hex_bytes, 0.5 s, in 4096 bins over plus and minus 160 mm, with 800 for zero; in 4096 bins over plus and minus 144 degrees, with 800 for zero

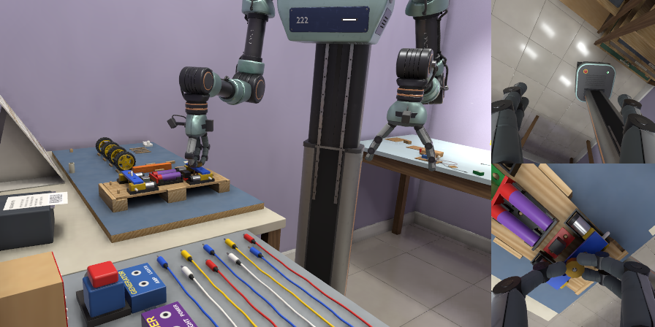R -126 296 1022, 0 100 0, 20 0 98, 15, tips 0 -17 129, 12 13 131, -12 18 131. L 398 232 930, 0 100 0, -89 0 45, 126, tips 0 75 145, 12 -74 147, -12 -74 147. Base. Camera 379, 1 27 96, 100 -4 0

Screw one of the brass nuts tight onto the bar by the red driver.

7F28068017FE8005E5CCF80079181280085480A80085C8127FE7FB801800800800000800800800800800800800800800800800800
